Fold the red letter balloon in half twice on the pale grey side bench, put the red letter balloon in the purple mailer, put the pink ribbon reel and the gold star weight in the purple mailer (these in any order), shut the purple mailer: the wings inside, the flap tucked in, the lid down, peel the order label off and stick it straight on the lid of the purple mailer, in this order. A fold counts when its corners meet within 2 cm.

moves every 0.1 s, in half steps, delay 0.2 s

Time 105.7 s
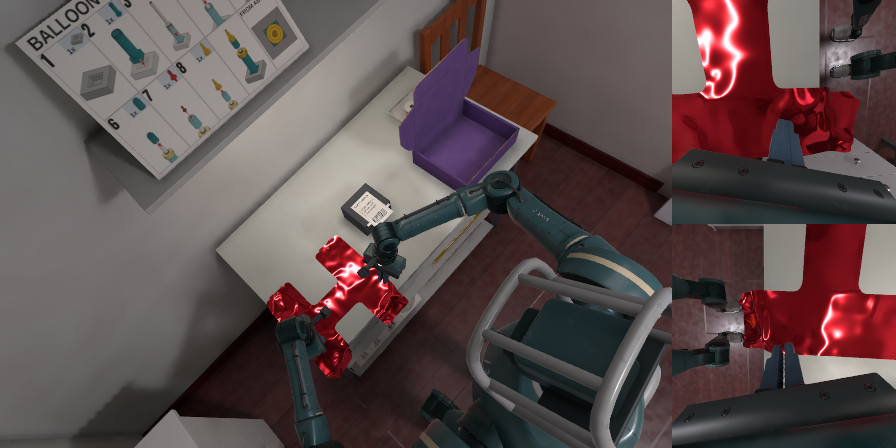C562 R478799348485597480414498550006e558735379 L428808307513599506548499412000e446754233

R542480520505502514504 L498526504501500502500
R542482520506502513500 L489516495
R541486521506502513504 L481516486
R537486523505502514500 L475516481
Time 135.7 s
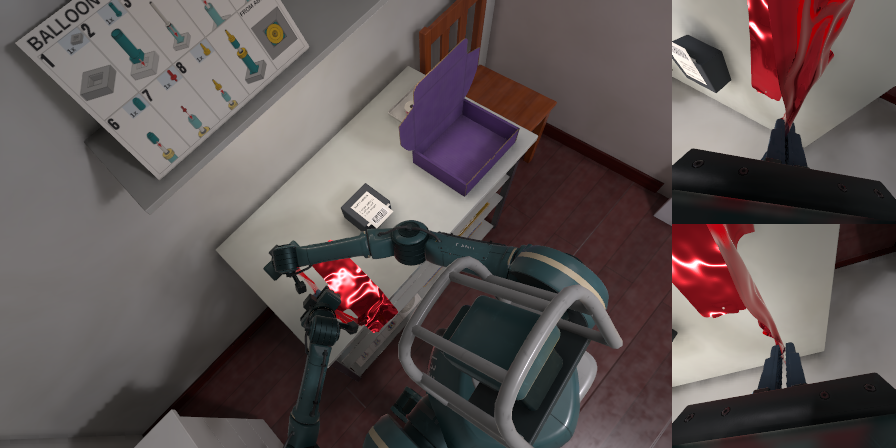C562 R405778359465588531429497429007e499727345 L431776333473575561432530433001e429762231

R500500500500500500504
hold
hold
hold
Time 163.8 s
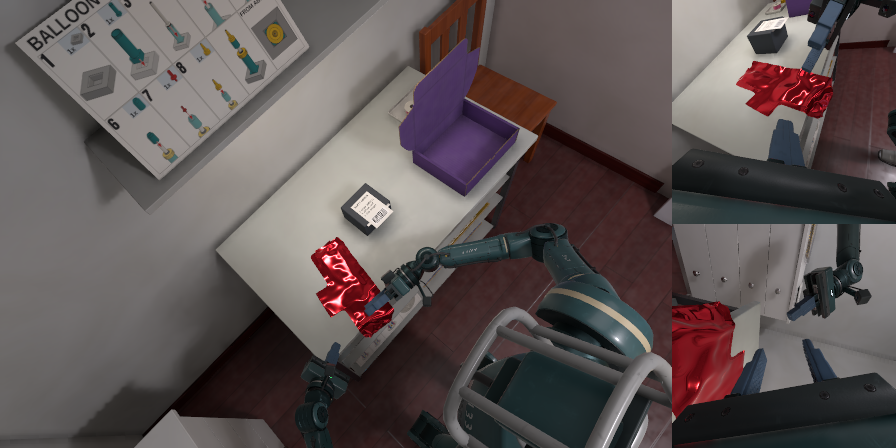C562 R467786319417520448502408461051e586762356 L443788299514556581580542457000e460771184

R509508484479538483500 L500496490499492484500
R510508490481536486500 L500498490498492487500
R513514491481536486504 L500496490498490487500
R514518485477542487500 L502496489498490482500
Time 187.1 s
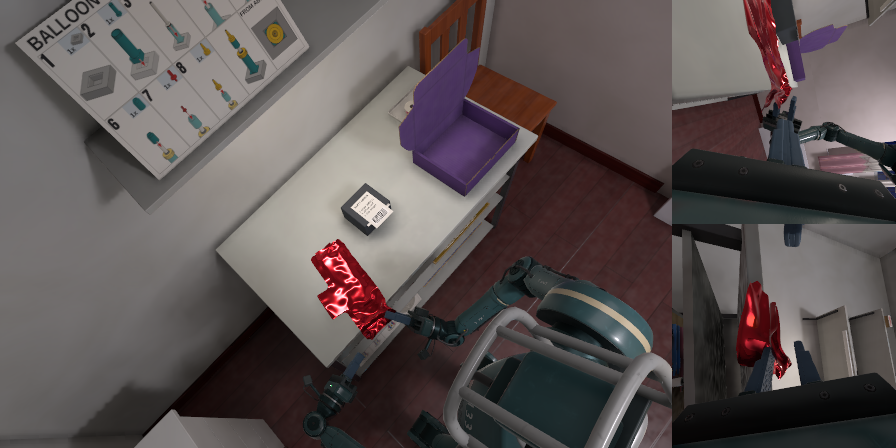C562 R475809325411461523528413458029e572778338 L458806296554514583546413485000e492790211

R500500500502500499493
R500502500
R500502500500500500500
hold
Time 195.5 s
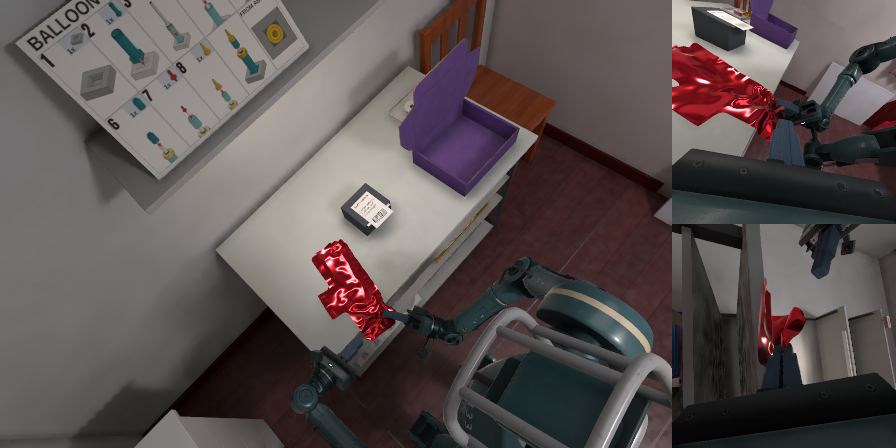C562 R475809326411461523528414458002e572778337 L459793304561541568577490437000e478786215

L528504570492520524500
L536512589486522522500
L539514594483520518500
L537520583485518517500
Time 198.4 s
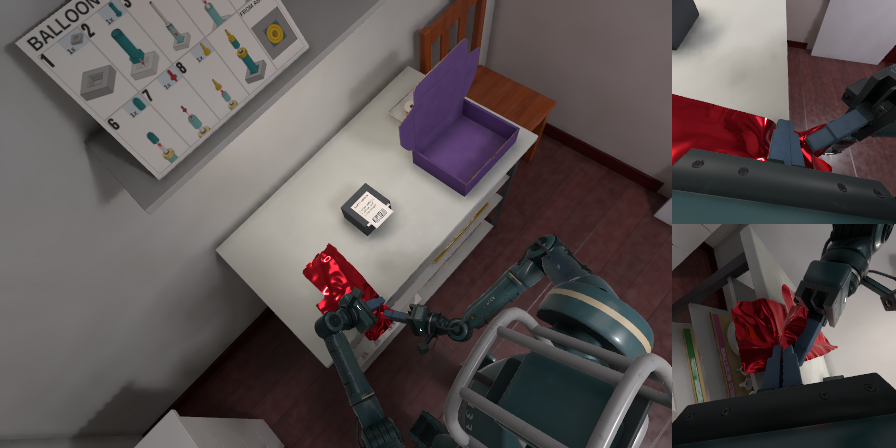C562 R476810324408528527480407530002e585769350 L474810335560566545560501420000e474778243

hold
hold
hold
R501502502
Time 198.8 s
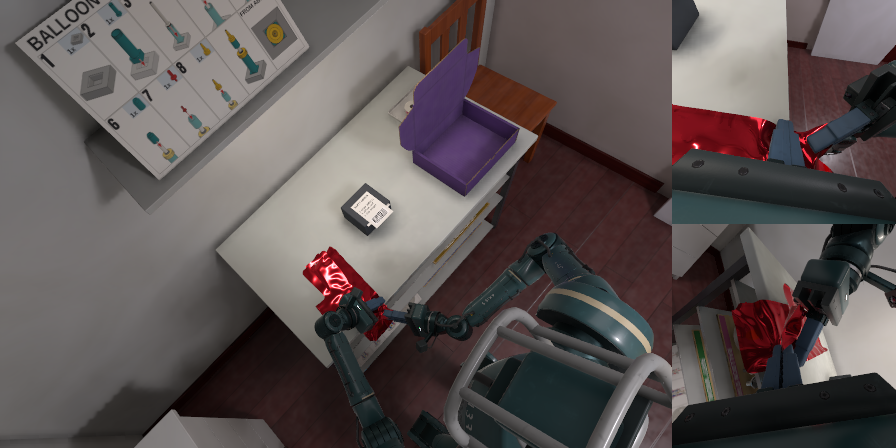C562 R476810324408529527479407531002e585769350 L474810335560566545560501420000e474778243

hold
hold
R498502501
hold
hold
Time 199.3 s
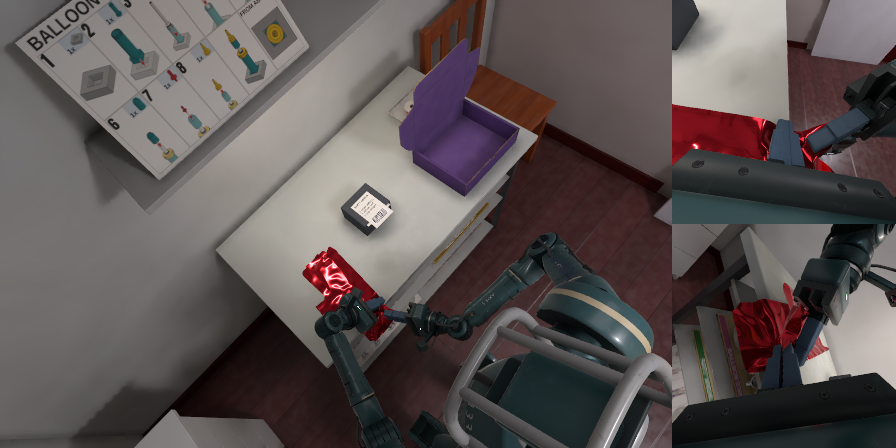C562 R476810324408529527479407531002e585769350 L474810335560566545560501420000e474778243

hold
hold
R500500500
hold
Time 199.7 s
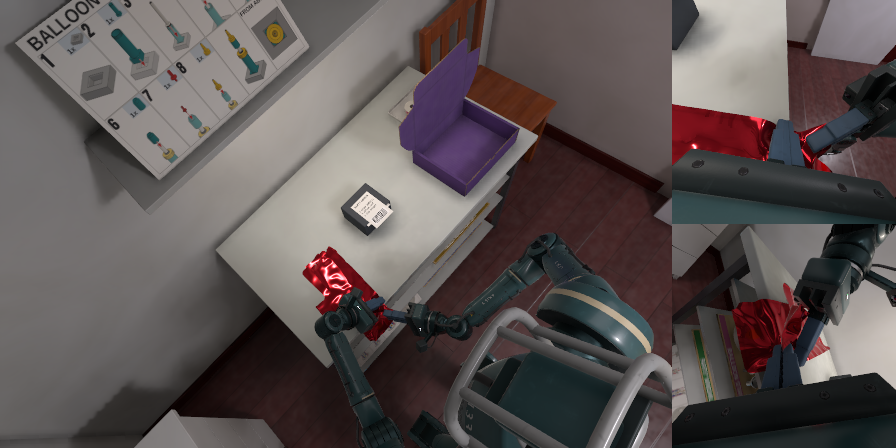C562 R476810324408529527479407531002e585769350 L474810335560566545560501420000e474778243

hold
hold
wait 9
R499498503487500492500
R498494504473500482500
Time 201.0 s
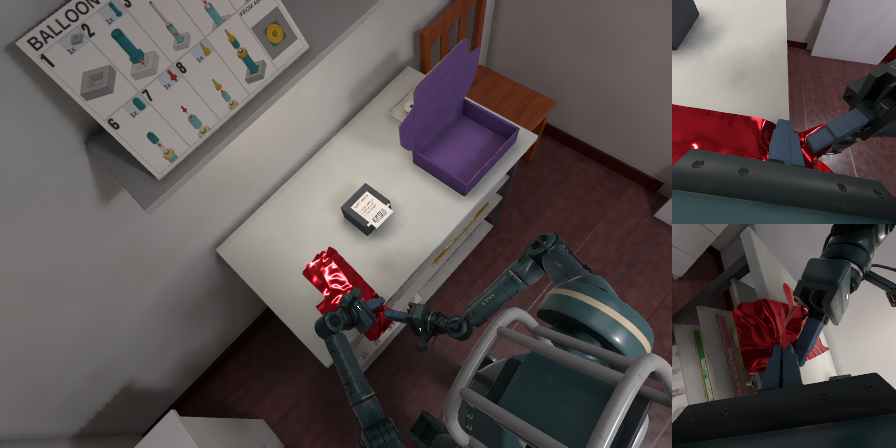C562 R476810324408529527479407531002e585769350 L474810335560566545560501420000e474778243

R496492505468500478500
R498494504468500478500
R498494504469500480500e484462533
R496494505468500478500
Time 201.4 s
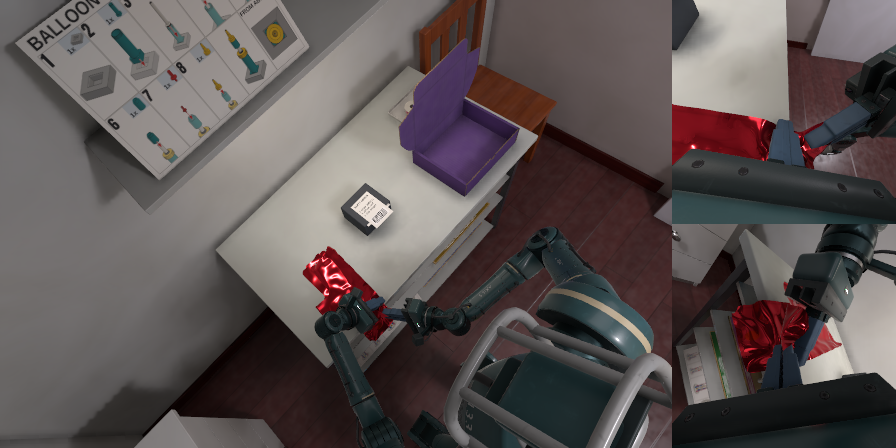C562 R476809325413544521469417547002e583763355 L474810335560566545560501420000e474778243

R496494505467500479500
R496494505467500479500
R497496507468500478500
R496496505468500478500
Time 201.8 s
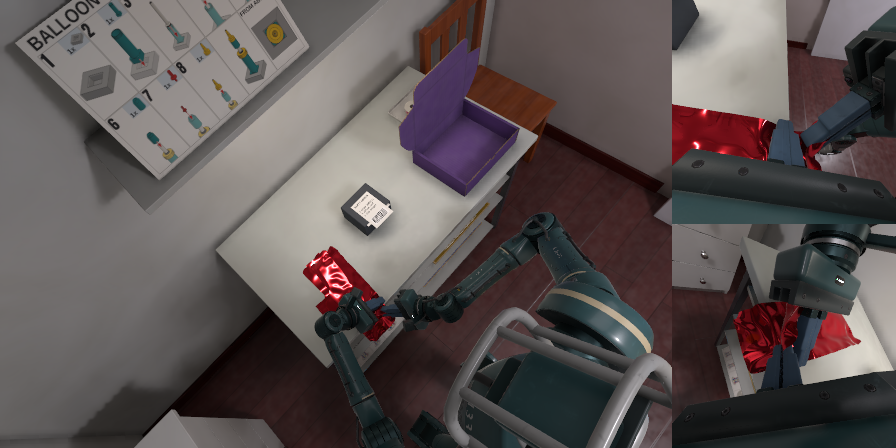C562 R475807326421560508458436564002e580755361 L474810335560566545560501420000e474778243

R496496505467500479500
R496494508470500481500
R496496505482500488500
hold
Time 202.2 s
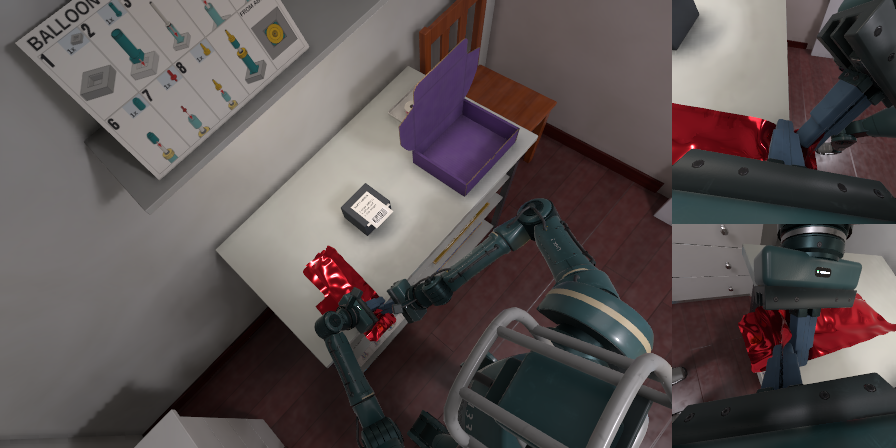C562 R474806327431572492449460576002e575745366 L474810335560566545560501420000e474778243

hold
hold
hold
hold
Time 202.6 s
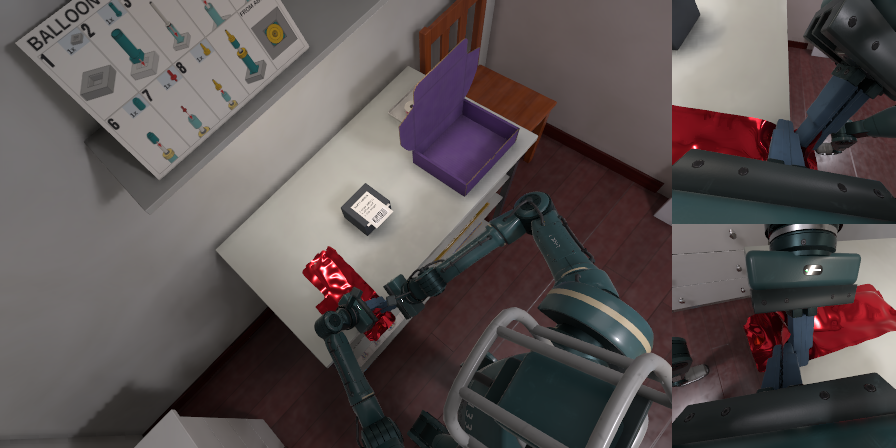C562 R474806327434575488448466578002e574744367 L473810335560566545560501420000e474778243

hold
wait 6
R501502502511500509500
R502504499523500516500
R503506498528502517500
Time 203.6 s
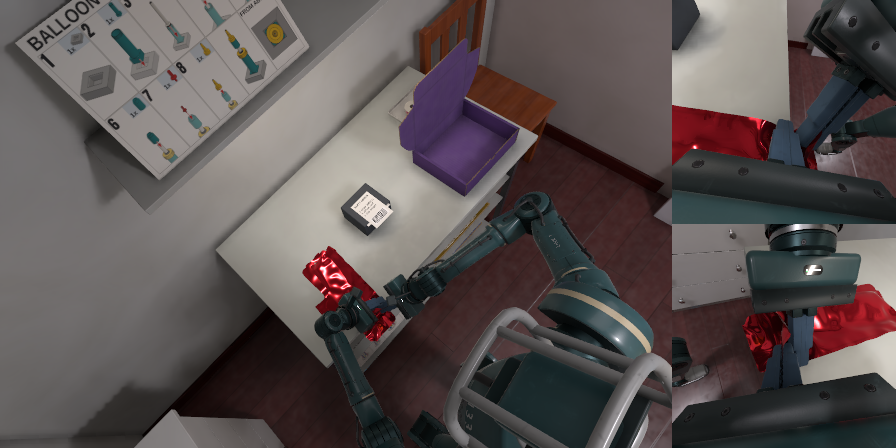C562 R474806327434574489448465578002e575745366 L473810335560566545560501420000e474778243

R501506494527500518500
R501506494528500520500
R504506495528500520500e514536478
R502504496527500518500
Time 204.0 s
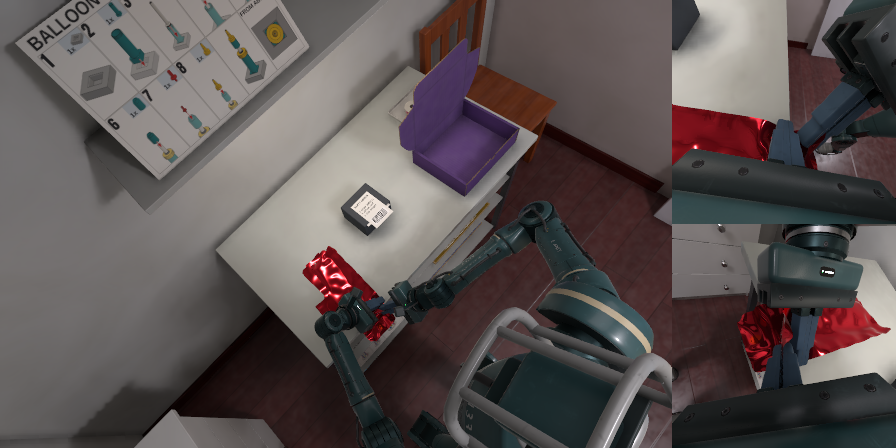C562 R475807326424565503454444569002e579754362 L473810335560566545560501420000e474778243

R502506496528500517500 L501506497
R502506496530500519500 L501500497
R502506496530500519500 L501492497
R501508497530500519500 L499484498
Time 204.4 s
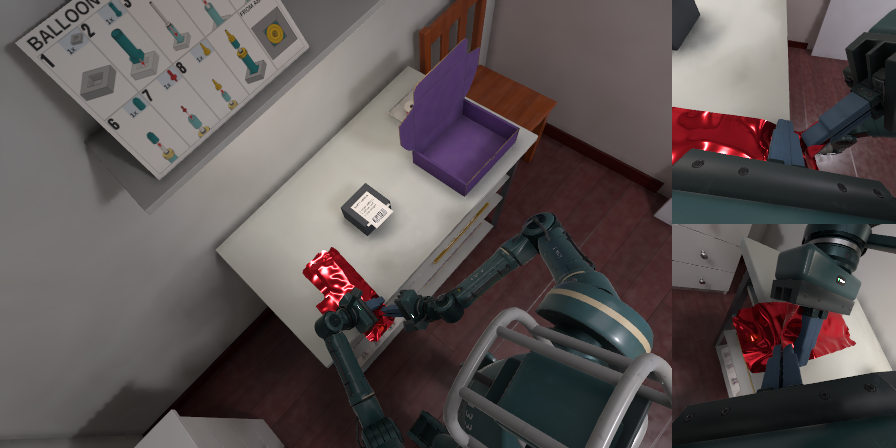C562 R475808325416553515463425555002e582761357 L474810335560566545560501420000e474778243

R501508497531500520500 L500478500
R505506497529500521500 L496476498500498500500
R506506494528500520500 L494472494
R507506493530500519500 L485464488501494497500
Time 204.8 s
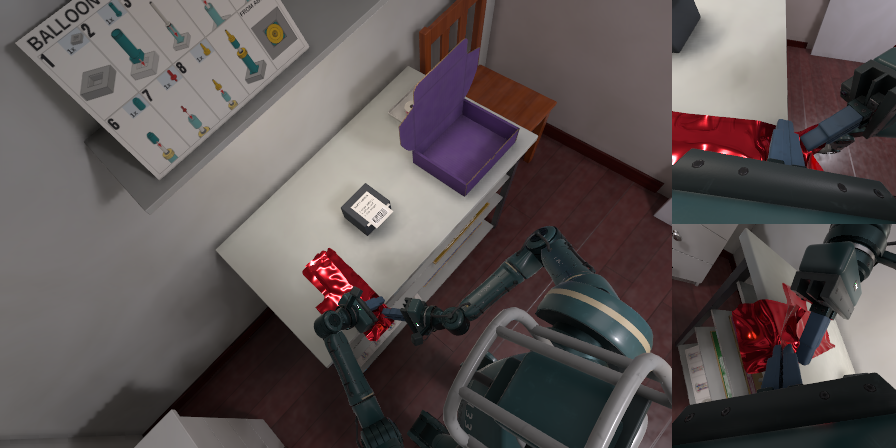C562 R476810325410536525475411537002e585768351 L474807335559567545560500420000e473778243

R508506490530500519510 L479456483504490495500
R508504490526500516505e496514483 L473456475504488495500
R506504491522500514508 L471460471504486495500
R504502495516500509500 L468466466504480495500
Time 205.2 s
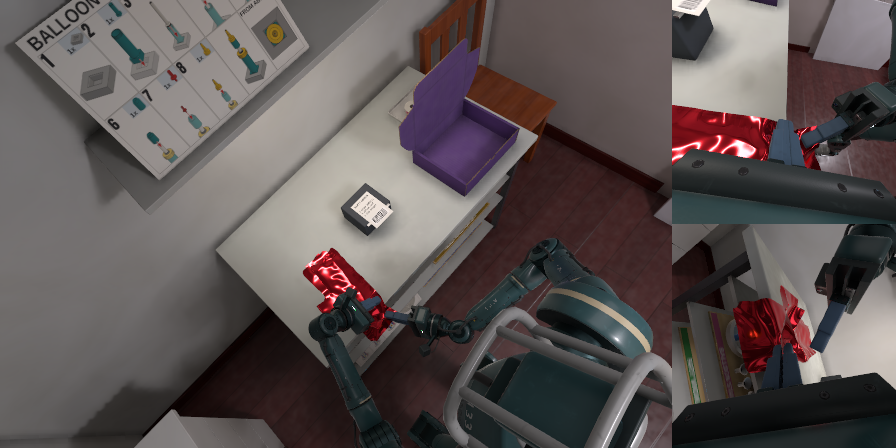C562 R477811323406517530488402518008e586772345 L470799332558565549564500423000e472779239

R504504495508500504514 L463474460504476495500
R502502499505500504500 L463474455504474495500
R500502500505500504505 L462476458505476497500
R500500500505500504500 L470482467505480497500
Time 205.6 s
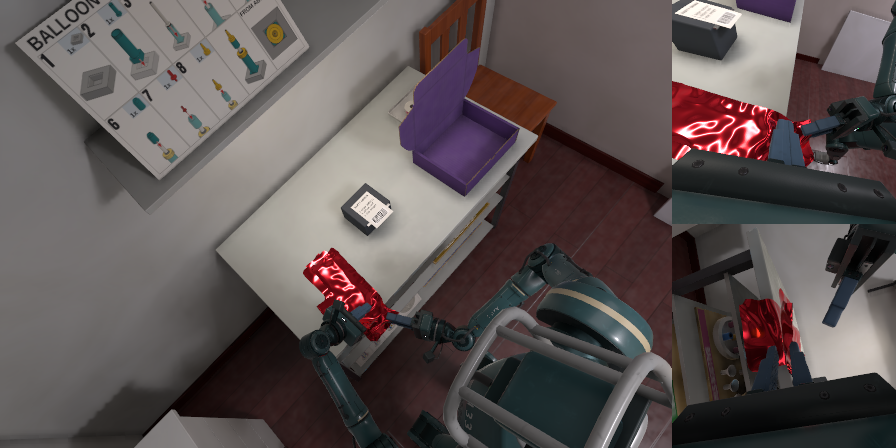C562 R478811322405508531494401509021e585774344 L463792324552562559575500434000e473782230

R503500498504500502500 L479486476502484496500
R517502489504500502500 L488492486
R525502480503500501503 L494498492502496499500
R524502482 L490498471504490499500
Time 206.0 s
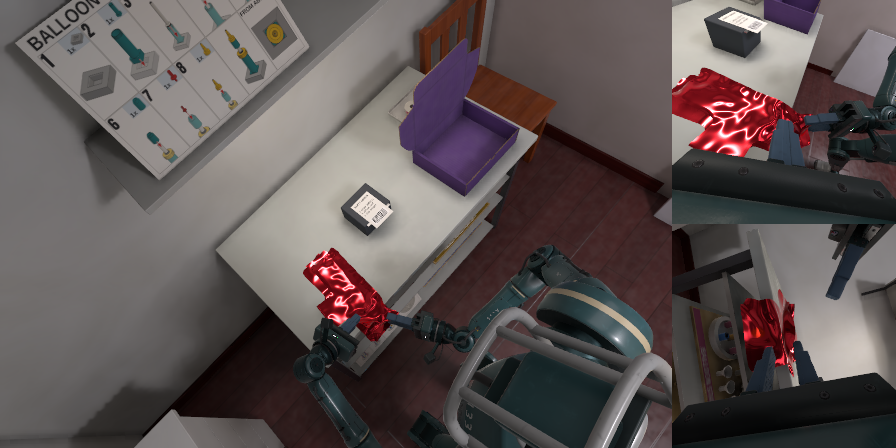C562 R479811322405505532496400505026e585774343 L457788317544559567584500445000e474784224

R515498487500500500505 L478496442504478499500
R510500490 L471494425503472498500
R512500492500500500504 L469494422505470497500
R510500493 L469494422505470497500
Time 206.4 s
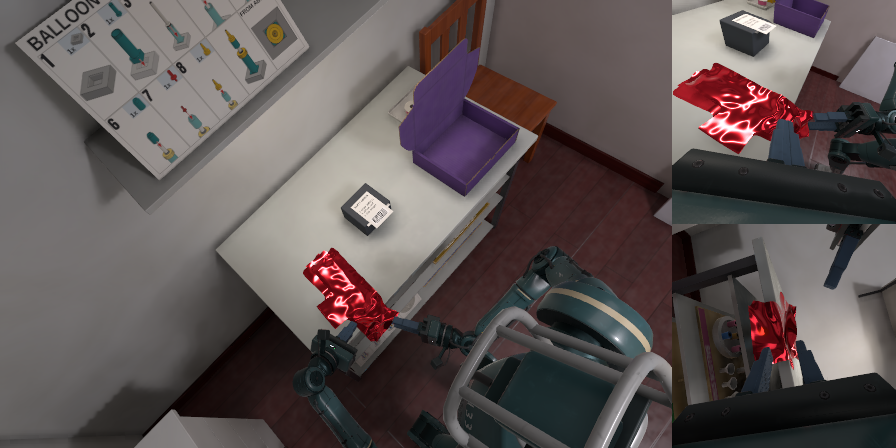C562 R483811318405505532496400504034e588775342 L454787309537557573589501455000e479787214

R508498494497500499500 L469494422505472497500
R506498494 L475494435503476498500
R505500497 L481496455502482499500
L490498478
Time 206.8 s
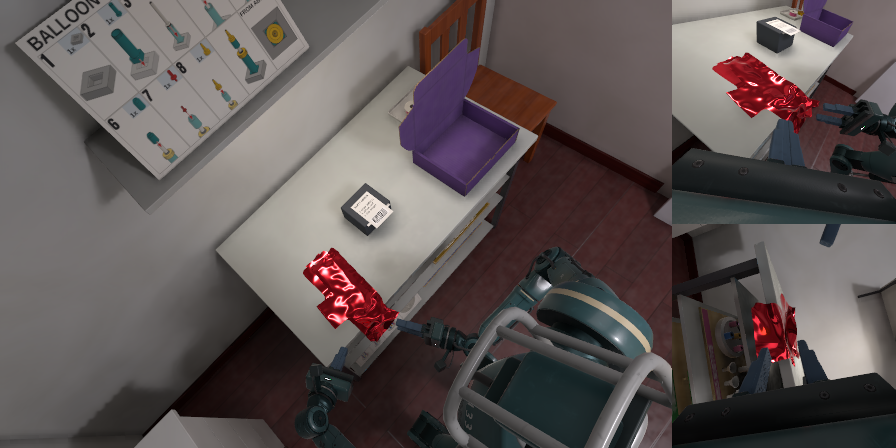C562 R485811317405505532496400505038e589775342 L448786292521554581597500475000e488788201

L497500492500498500500
hold
hold
R498502497499496498513
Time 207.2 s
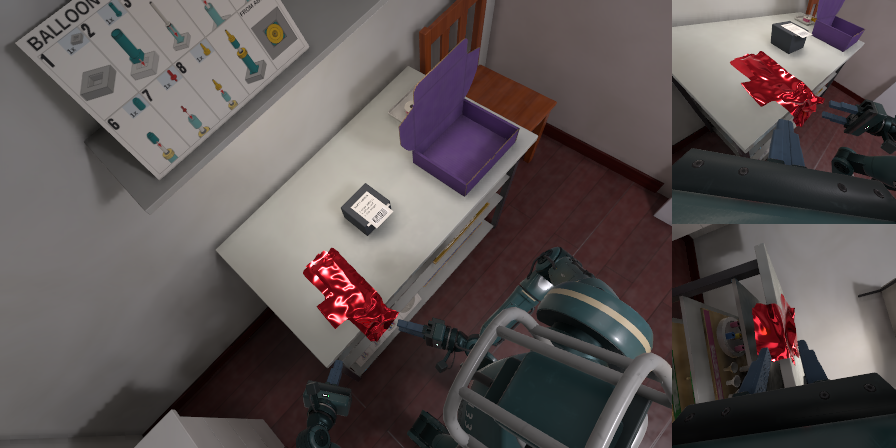C562 R486811316405505532496400506038e590775342 L446786288516553583598500481000e490788199

R494506494498492497525
R492506496496492498500
R491506497496492498524
R492506496495492496500
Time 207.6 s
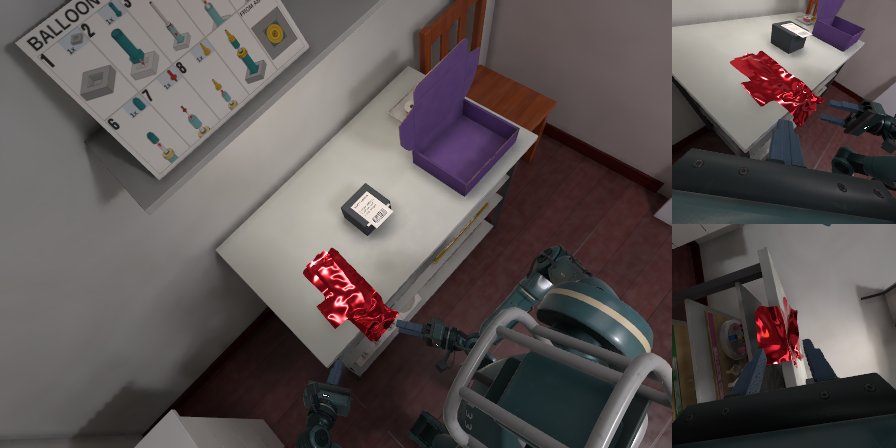C562 R485812316404507528495400507060e589774343 L446786288517554583598500480000e490788199

R492508496495492496515
R487508492498492497500
R482508491499492498500
R471512486
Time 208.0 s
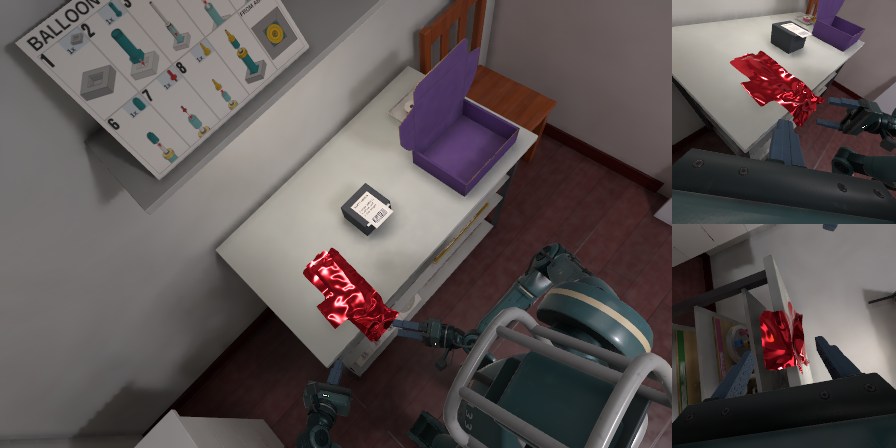C562 R483814314403510522492401509084e588773344 L446786288517554583598500480000e490788199

R461514485501498502500
R459510504504500502500e461506493
R462504526504500502500
R464500539504500502500
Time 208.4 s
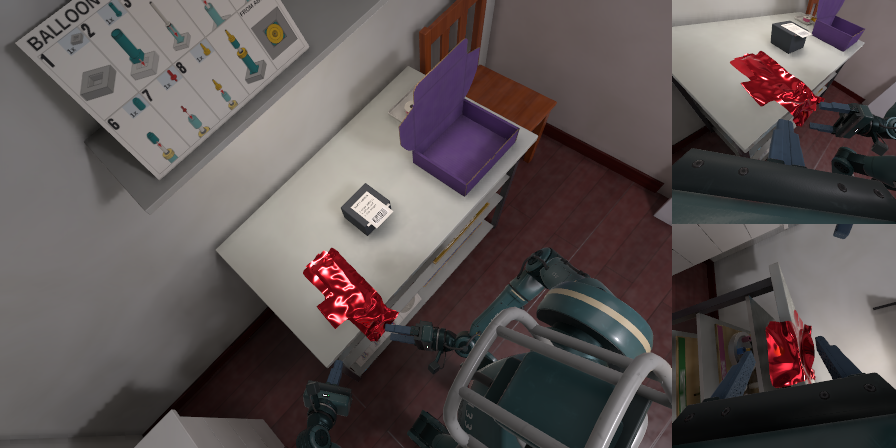C562 R475816313402509520492401508084e582775342 L446785288517553583598500480000e490788199

R469500536502500503500
R480498523501500502500
hold
hold
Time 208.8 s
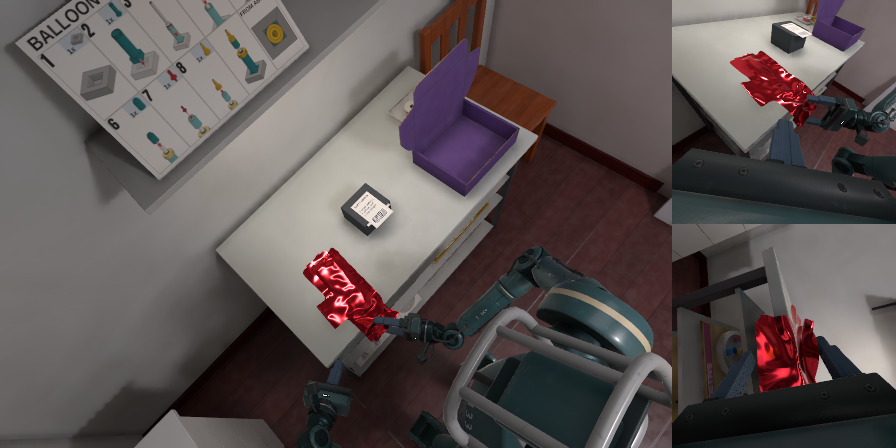C562 R469816319402507520494400507084e577774343 L446786288517554583598500480000e490788199

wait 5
R501498497500500500487
R501496497499500498473
R502494499496500498500
R502492499496500498468
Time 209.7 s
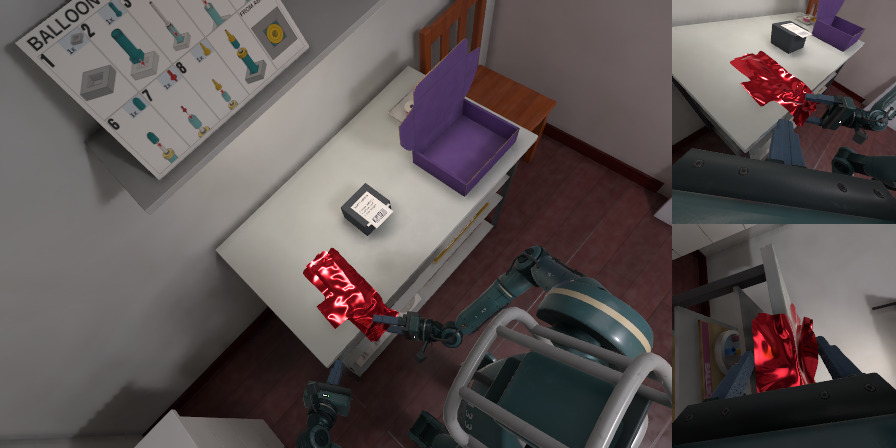C562 R469816319402507520494400506079e578774343 L446786288517553583598500480000e490788199

R502492499498500497500
R502492499498500497490
R502494499496500498490
R503494498496500498490
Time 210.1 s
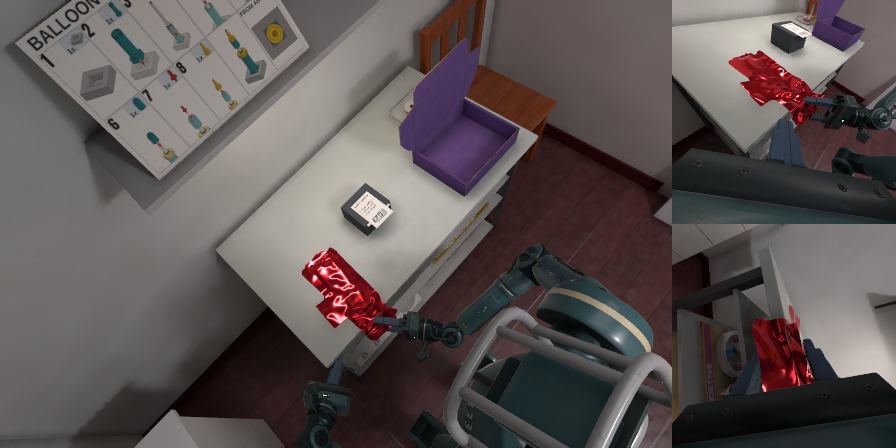C562 R469814319402510520492401509044e579773344 L446786288517553583598500480000e490788199

R503494498498500497490
R502492496498500497490
R501492497496500498490
R502494499497500499490
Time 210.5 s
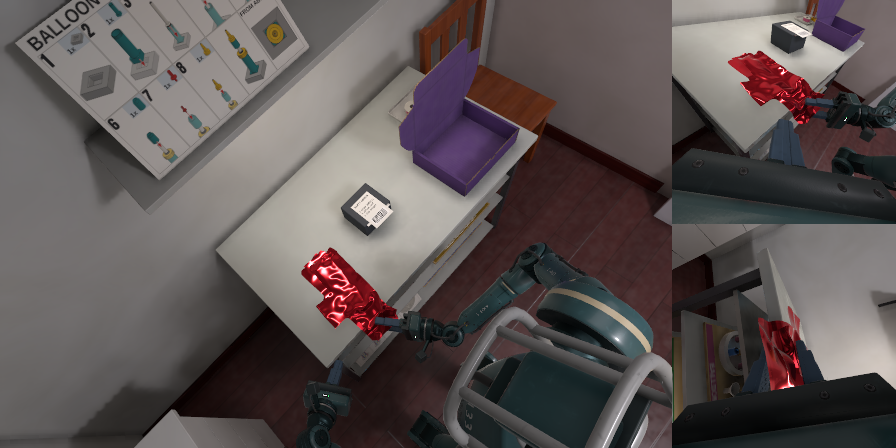C562 R470813319403512519490401511034e580773345 L446786288517553583598500480000e490788199

R500496500499500498490
R500498500500500500490
R500500500500500500493
R500500500500500500493
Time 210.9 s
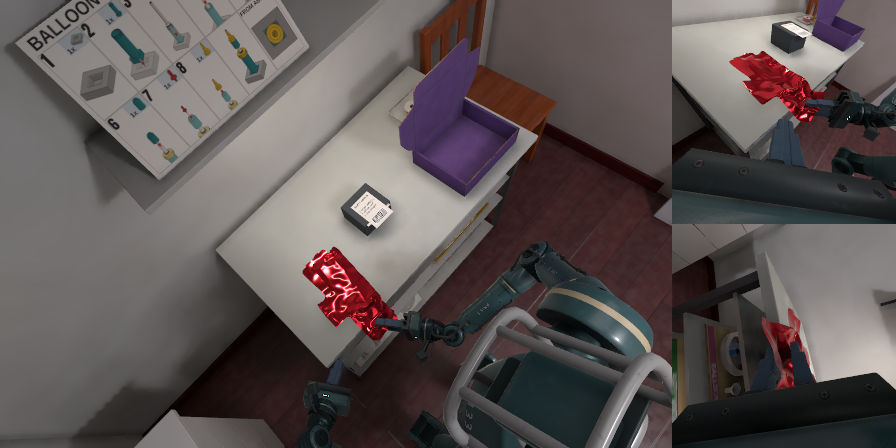C562 R470812318403514519488401513013e580772346 L446786288517553583598500480000e490788199

R500500500
hold
R500500500500500500495
hold
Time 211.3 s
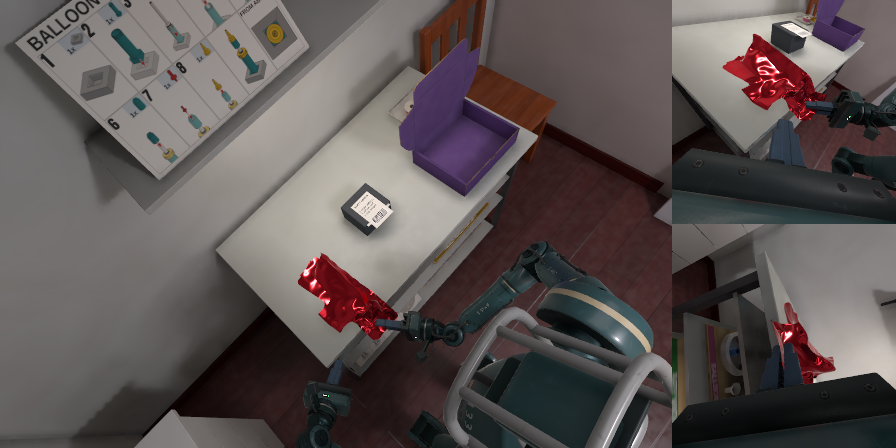C562 R470812318403514519489401513003e580772346 L446786288517553583598500480000e490788199

hold
hold
hold
hold
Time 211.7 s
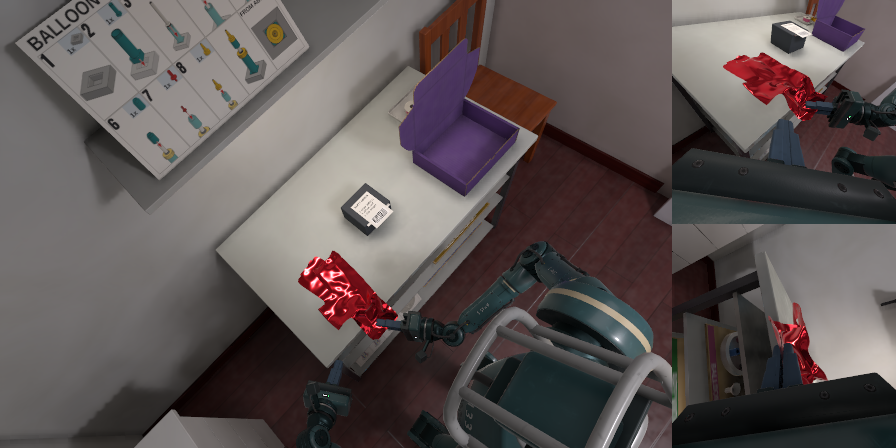C562 R470812318403514519489401513002e580772346 L446786288517553583598500480000e490788199

hold
hold
hold
hold
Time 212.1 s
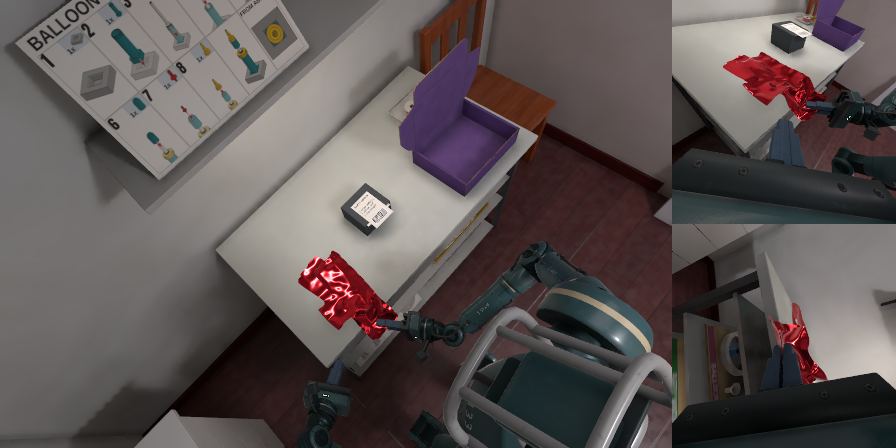C562 R470812318403514519489401513002e580772346 L446786288517553583598500480000e490788199

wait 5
R507488496489498491500
R510474490477494480500e510472532
R507460488472492476500e503460544
R500456490473492475500
R497450492473492475500
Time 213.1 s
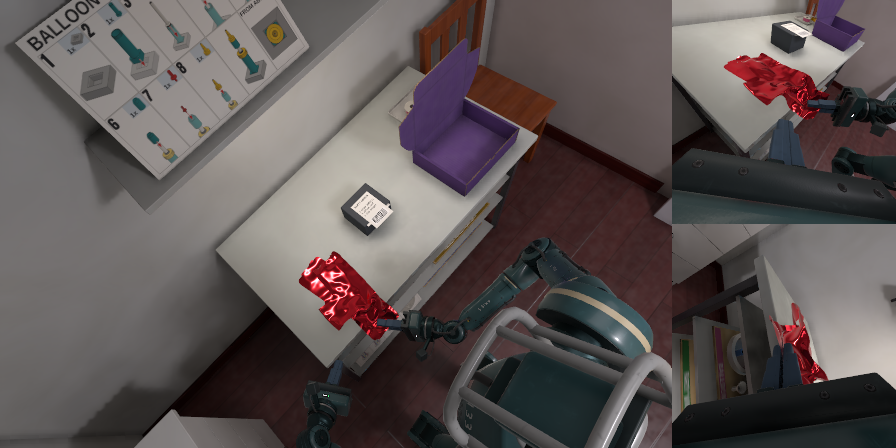C562 R471808317404524515479405523002e581767351 L446786288517553583598500480000e490788199

R494446492473492475500
R494440494473494475500
R495434496475494474500
R496428498477496477500
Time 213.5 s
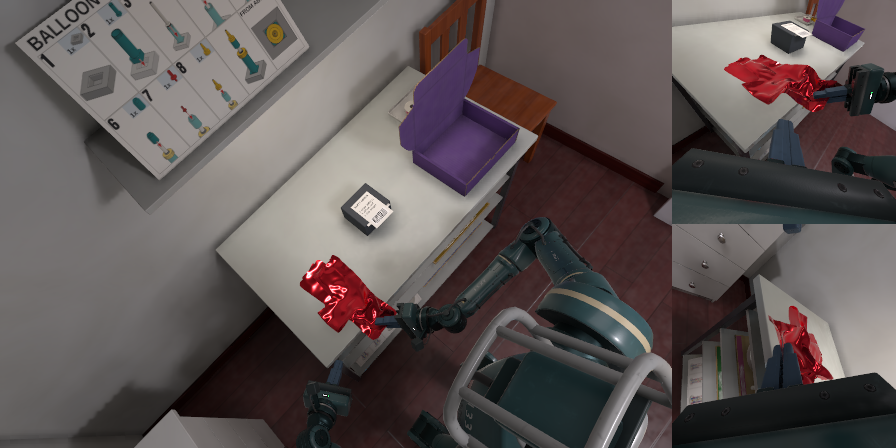C562 R470797315410543503461416538002e577755361 L446786288517553583598500480000e490788199

R496416501478498479500e468410538
R497410502479500480500
R497408502481500479500
R498406501482500481500
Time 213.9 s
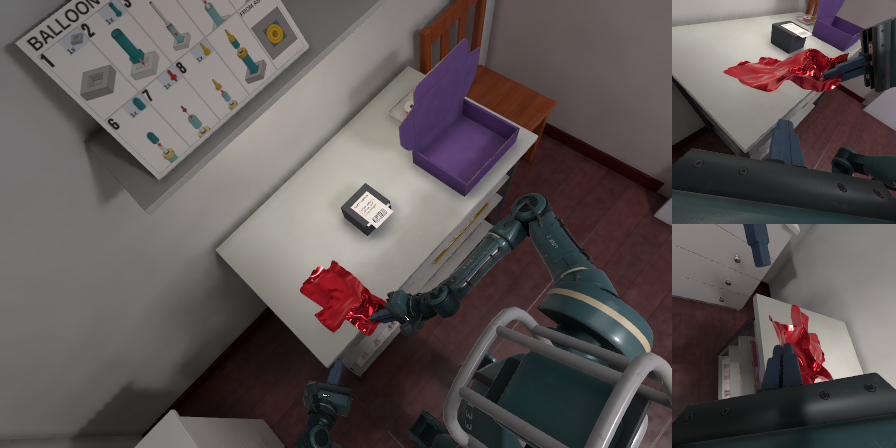C562 R469780315418557493448431550002e571737369 L446785288517553583598500480000e490788199

R501404497484500484500
R506406494489500488500
R509406492493500493500
R509406489494500494500e495436503
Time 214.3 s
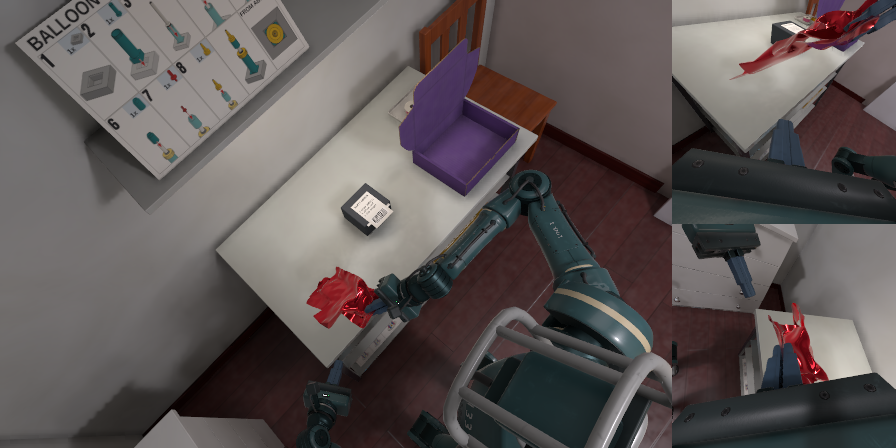C562 R469760315426565486440444557002e567721372 L446786288517553583598500480000e490788199

R509408489495500496500
R509424489497500495500
R507448493
R502472496
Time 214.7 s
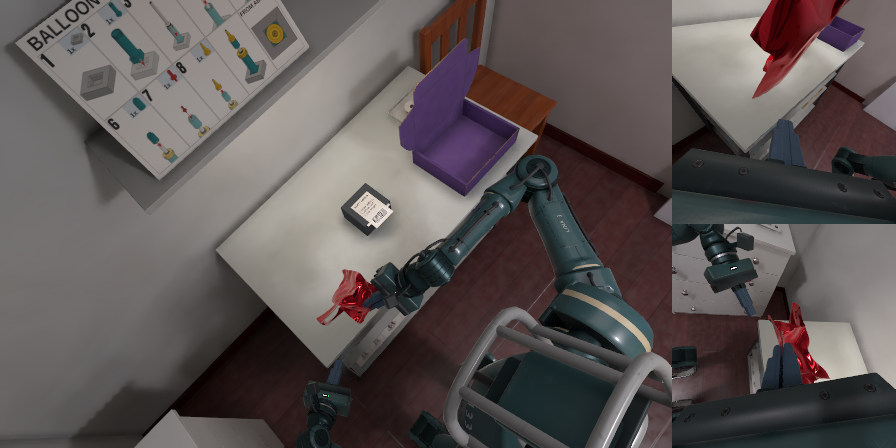C562 R471740313428568483438448559002e567709372 L446786288517553583598500480000e490788199

hold
hold
hold
hold
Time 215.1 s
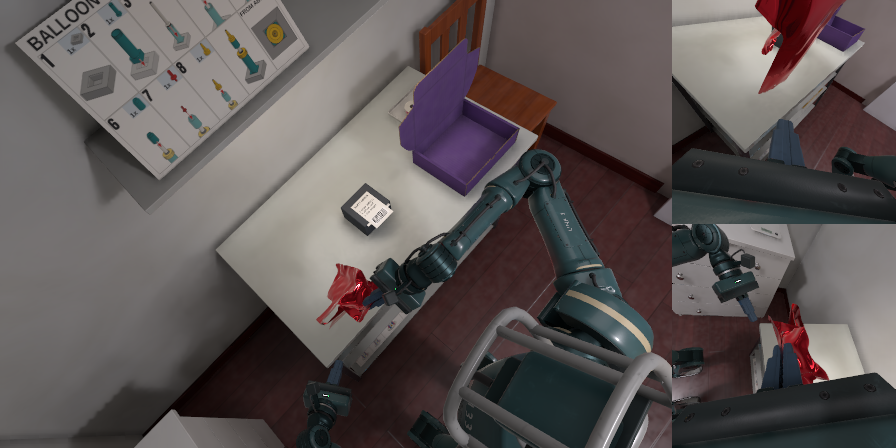C562 R472735313429568483437449559002e566707372 L446786288517553583598500480000e490788199

R500500500
hold
hold
hold
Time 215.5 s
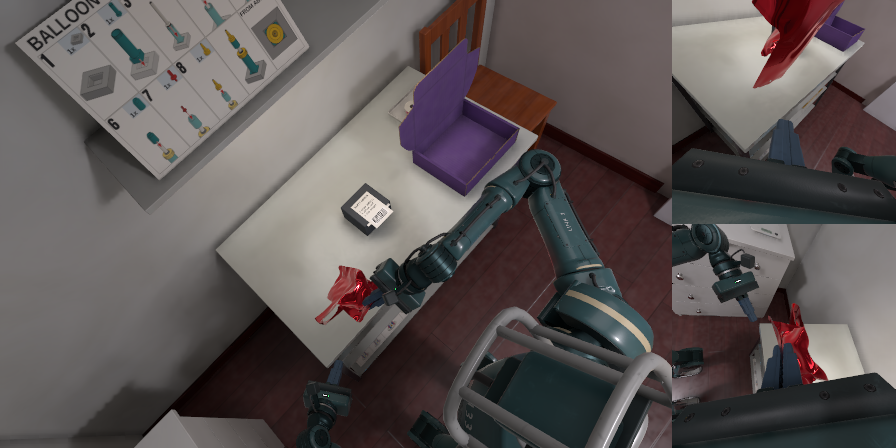C562 R472735313429568483437449559002e566707372 L446786288517553583598500480000e490788199

hold
hold
hold
hold
